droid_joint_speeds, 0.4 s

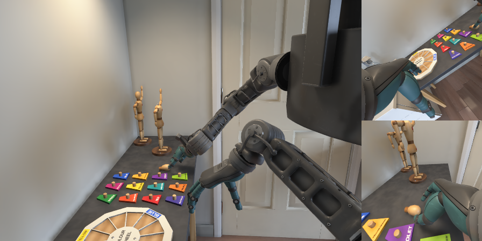R joints -8 60 -27 122 -3 -102 169, 397 -462 40, 60 -25 -76, -40 -92 -1, 28, tips 15 17 124, 15 76 125, 6 44 75, -10 40 66. L joints 40 32 -66 130 23 -87 53, 389 0 136, 0 -2 -100, -90 43 -1, 96, tips 15 12 123, 21 -106 124, 4 -106 125, -13 -107 122. Torso joints 448. Camera 607 481 524, -26 -92 -28, -96 28 -5

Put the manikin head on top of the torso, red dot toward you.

[-0.06, -0.26, 0.17, -0.17, -0.19, 0.11, -0.22, 0.71, 0.000, 0.000, 0.000, 0.000, 0.000, 0.000, 0.000, 0.000, 0.000, 0.000, 0.000, 0.000, 0.00, 0.00, 0.00, 0.00, 0.00, 0.00, 0.00, 0.00, 0.000, 0.000, 0.000, 0.000, 0.000, 0.000, 0.000, 0.000, 0.000, 0.000, 0.000, 0.000, -0.002]
